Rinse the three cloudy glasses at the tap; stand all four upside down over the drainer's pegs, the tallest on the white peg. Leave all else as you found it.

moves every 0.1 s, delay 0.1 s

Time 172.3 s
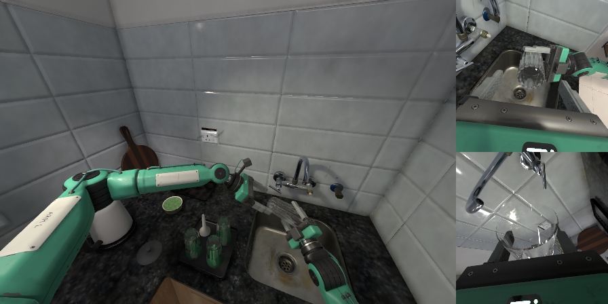C528 R559621359476484596448586501068e595658220 L539609354585551490490497401102e404574330

hold
hold
R499498499
R498498499 L499500499
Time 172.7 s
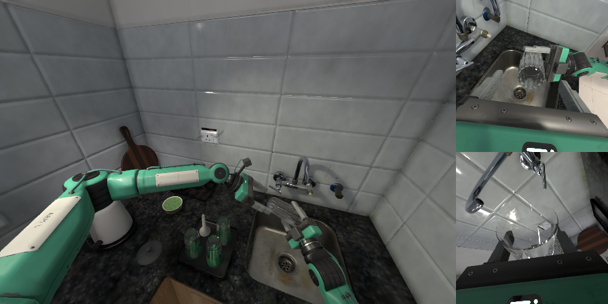C528 R559621359476485596449586501068e595658220 L538608354585551490490497401102e404574330

hold
L499499499
hold
hold
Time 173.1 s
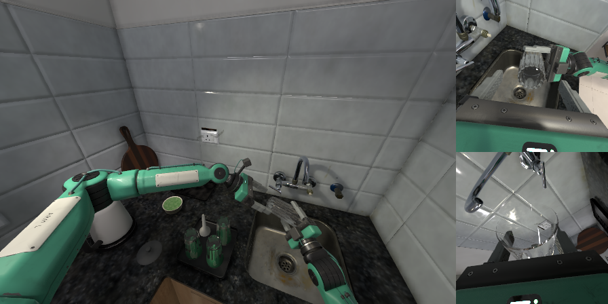C528 R559621359476485596449586501068e594658220 L538609355585551490490497401102e404574330

L502501499
L506503498
L511506497
L516509497
